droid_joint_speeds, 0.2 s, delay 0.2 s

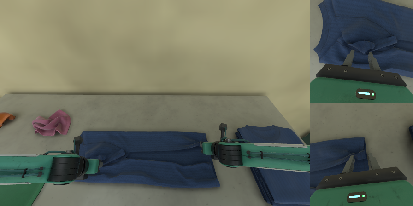R joints 61 62 -103 132 15 -68 90, 460 -260 843, 58 0 -82, 0 -100 0, 44. L joints 66 68 -112 142 24 -70 90, 362 266 849, 38 -1 -92, -2 -100 1, 44. Torso joints 683. Base. Head 0 46. Camera 135 0 1475, 70 0 -72, 0 -100 0

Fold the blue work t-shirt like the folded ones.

[0.26, 0.08, 0.07, 0.11, 0.76, -0.04, -0.49, 0.60, 0.29, 0.08, 0.11, -0.06, 0.82, -0.04, -0.61, 0.60, 0.000, 0.000, 0.000, 0.00, 0.00, 0.00]
